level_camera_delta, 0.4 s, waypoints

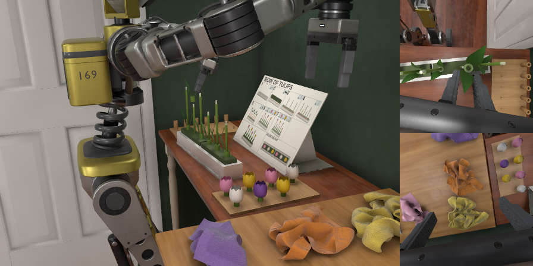R 265 153 837, -8 100 -3, -29 0 96, 110. L -20 294 1480, -39 92 -3, -9 0 100, 23. Base. Camera 546, -1 31 95, 100 4 0

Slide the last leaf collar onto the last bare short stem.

R500500500 L502505491500500500477 B500500500
